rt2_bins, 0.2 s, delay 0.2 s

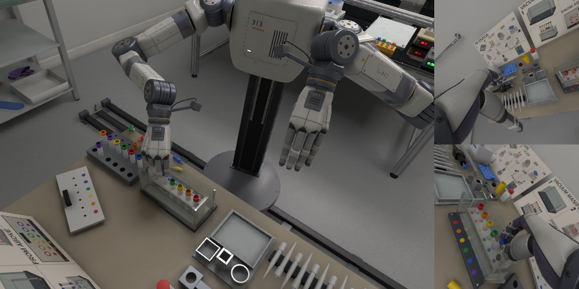R 603 -139 917, 11 6 -99, 91 39 12, 7, tips 15 36 124, 24 59 125, 6 57 125, -10 42 56, -22 42 51. L 565 174 1131, 0 0 -100, -100 0 0, 96, tips 15 12 123, 21 -106 124, 4 -106 125, -13 -107 122, -28 -104 102. Camera 1085 157 1593, -68 -20 -71, -37 92 9

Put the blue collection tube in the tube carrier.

0 128 128 124 128 128 128 255 128 128 128 128 128 128 128 128 128 128 128 128 128 128 128 128 128 128 128 128 128 0 128 128 128 128 128 128 128 128 128 128 128 128 128 128 128
